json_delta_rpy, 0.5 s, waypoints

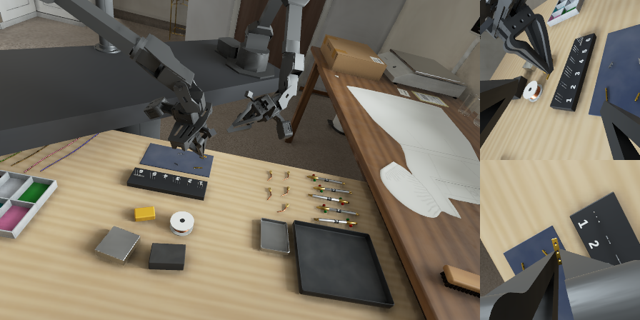R 396 -19 107, 8 28 -96, 50 -84 -20, 3. L 386 98 144, -3 -91 -41, -55 35 -76, 66. Camera 820 -384 558, -49 61 -63, 65 73 21

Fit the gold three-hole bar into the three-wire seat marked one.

{"right": {"position": {"x": 24.9, "y": -14.0, "z": -40.0}, "rotation": {"roll": -8.8, "pitch": -11.5, "yaw": 13.4}, "grip": 0.00}, "left": {"position": {"x": -6.9, "y": 19.5, "z": 8.0}, "rotation": {"roll": 0.6, "pitch": 1.4, "yaw": 2.6}}}
